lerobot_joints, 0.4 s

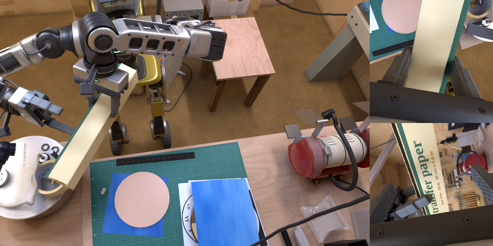R joints 37 73 -8 131 -66 32 78, 399 -154 400, 53 85 0, 1 0 -100, 110. L joints 130 6 -77 73 -67 102 45, 388 -53 430, 26 -16 -95, -52 -85 0, 53. Torso joints 473. Camera 732 46 1043, -40 14 -90, 18 98 8
{"right_j1.pos": 37.4, "right_j2.pos": 73.0, "right_j3.pos": -8.4, "right_j4.pos": 131.1, "right_j5.pos": -66.1, "right_j6.pos": 32.2, "right_j7.pos": 77.6, "right_grip.pos": 100, "left_j1.pos": 129.9, "left_j2.pos": 5.8, "left_j3.pos": -77.0, "left_j4.pos": 73.4, "left_j5.pos": -66.9, "left_j6.pos": 101.9, "left_j7.pos": 44.6, "left_grip.pos": 49, "t1.pos": 472.7}

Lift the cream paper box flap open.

{"right_j1.pos": 41.8, "right_j2.pos": 71.0, "right_j3.pos": -14.8, "right_j4.pos": 131.0, "right_j5.pos": -71.5, "right_j6.pos": 31.1, "right_j7.pos": 81.1, "right_grip.pos": 100, "left_j1.pos": 130.6, "left_j2.pos": 4.7, "left_j3.pos": -76.6, "left_j4.pos": 72.2, "left_j5.pos": -66.8, "left_j6.pos": 102.1, "left_j7.pos": 44.5, "left_grip.pos": 46, "t1.pos": 472.7}
